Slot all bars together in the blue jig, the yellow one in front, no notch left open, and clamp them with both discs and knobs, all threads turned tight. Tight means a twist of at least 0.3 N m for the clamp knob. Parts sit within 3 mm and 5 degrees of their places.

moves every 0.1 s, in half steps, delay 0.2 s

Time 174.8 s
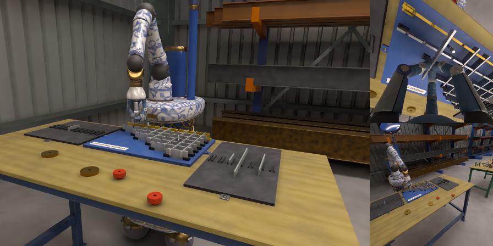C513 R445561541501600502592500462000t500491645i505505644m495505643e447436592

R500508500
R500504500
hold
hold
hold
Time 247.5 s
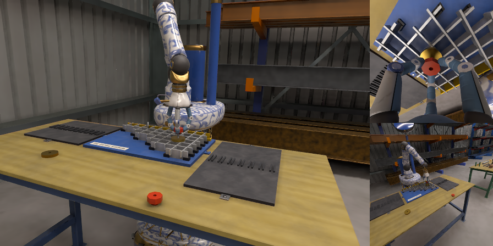C513 R494561498500600500509500600032t500476647i521512646m479512647e473437548

R500504500
R500506500
R500506500t500510496i490492496m511492495
R500504500t500509497i493493497m509493496
hold
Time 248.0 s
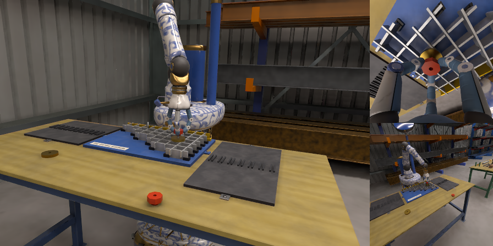C513 R494562498501600500509500600032t500476647i521512646m479512647e473438547

Rt500509496i492494496
Rt500510496i490492495m510491495
Rt500513494i485490492m513489493
R500500500t500520491i477486487m522484487
R500502500500508500500t500523489i474484484m525483484
R501502498500546500500
R501502498500588500500t500520490i477485487m522484487
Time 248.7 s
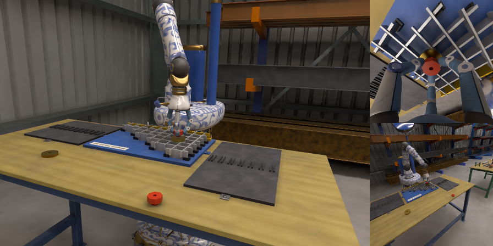C513 R494563498501600500509500600032t500476646i521512646m479512646e473438547

R501502498501608498500t500522489i475484485m523482485
R501502498501610498500
R501502498500612500500
R501502498500612500500
R501502498500612500500
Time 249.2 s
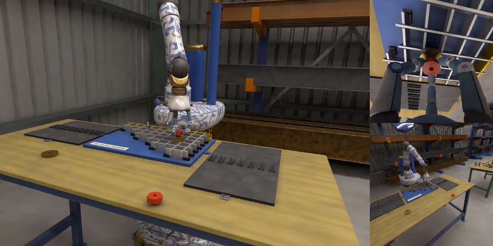C513 R494563498501600500581499558031t500477646i521511646m480513646e480436547

R501502498500610500500
R501502498500610500500
R501502498501612498500
R501502498501612498500
R501502498500602500500
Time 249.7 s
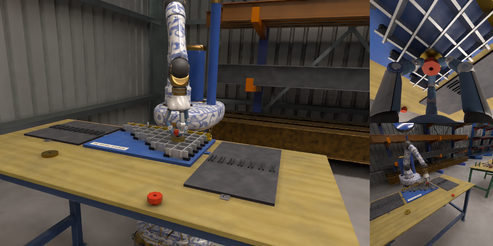C513 R494563498501600500591499459031t500476646i521511646m480512646e487436547

R501500498500564500500
R501500498500524500500i475485485m523482485
hold
hold
R501502498500546500500t500527486i471483481m527480481e518502499
